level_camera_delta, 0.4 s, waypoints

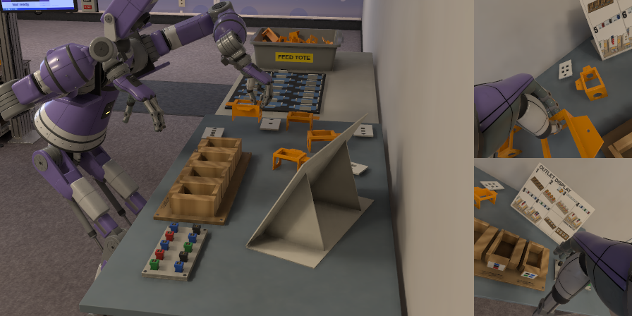R -260 596 1656, 0 100 0, 90 0 -43, 96, tips 15 -12 123, 21 106 124, 4 106 125, -13 107 122. L 74 665 2025, 0 100 0, -98 0 22, 6, tips 15 -34 124, 24 -55 125, 7 -55 125, -10 -43 56. Base. Camera 843, 0 39 92, 100 0 0

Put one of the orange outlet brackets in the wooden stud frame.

R500500500t500500500i500500500m500500500r500500500 L429507433500496501494t501483495i498508497m499508497r500501500 B500500500
